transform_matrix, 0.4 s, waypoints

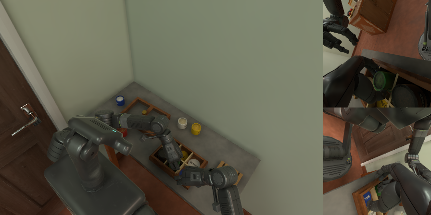R 314 -164 136, 25 18 -95, -58 81 0, 61, tips 15 8 124, 24 84 125, 6 85 126, -10 40 66, -22 39 60. L 378 -36 62, 25 -16 -95, 53 85 0, 46, tips 15 -16 124, 24 -77 126, 7 -76 126, -10 -43 56, -22 -42 51. Camera -45 -315 1072, 49 42 -76, 66 -75 1
right matrix: -0.774 -0.584 0.245 0.314 -0.556 0.812 0.178 -0.164 -0.303 0.001 -0.953 0.136; gripper: 0.061; thumb: 0.015 0.008 0.124; index: 0.024 0.084 0.125; middle: 0.006 0.085 0.126; ring: -0.010 0.040 0.066; little: -0.022 0.039 0.060
left matrix: -0.807 0.534 0.254 0.378 0.508 0.845 -0.164 -0.036 -0.302 -0.003 -0.953 0.062; gripper: 0.046; thumb: 0.015 -0.016 0.124; index: 0.024 -0.077 0.126; middle: 0.007 -0.076 0.126; ring: -0.010 -0.043 0.056; little: -0.022 -0.042 0.051

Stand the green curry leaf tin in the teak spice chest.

right matrix: -0.774 -0.584 0.245 0.314 -0.557 0.812 0.176 -0.164 -0.302 0.000 -0.953 0.136; gripper: 0.062; index: 0.024 0.085 0.125; little: -0.021 0.039 0.060
left matrix: -0.806 0.534 0.254 0.378 0.508 0.846 -0.163 -0.035 -0.302 -0.002 -0.953 0.057; gripper: 0.031; thumb: 0.015 -0.025 0.123; index: 0.024 -0.072 0.125; middle: 0.007 -0.071 0.124; ring: -0.011 -0.043 0.056; little: -0.021 -0.041 0.052
